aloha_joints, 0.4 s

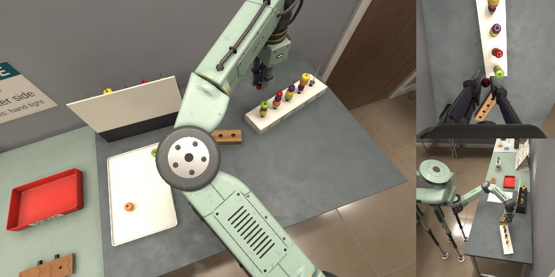R joints -31 113 81 82 -112 -102 29, 752 -129 1021, 0 1 -100, -99 -11 0, 18. Torso joints 617. Base. Camera 382 125 1486, 48 -8 -88, -34 -94 -10
[-0.539, 1.977, 1.415, 1.430, -1.957, -1.774, 0.502, 0.15, 0.617, 0.000, 0.000, 0.000]

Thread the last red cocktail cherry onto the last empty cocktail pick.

[-0.253, 2.011, 1.488, 1.206, -1.964, -1.795, 0.377, 0.13, 0.617, 0.000, 0.000, 0.000]
